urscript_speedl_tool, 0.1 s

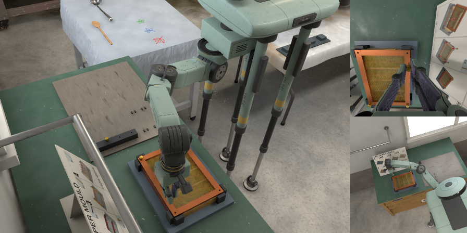R 22 844 532, 1 100 1, -86 1 -50, 11. Base. Camera 990, 3 70 71, 100 -4 0

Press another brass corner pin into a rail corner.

speedl(in_tool([0.064, -0.017, 0.035, 0.00, 0.00, 0.00]), a=5)
rq_move(254)
set_base([0.000, 0.000, 0.00])
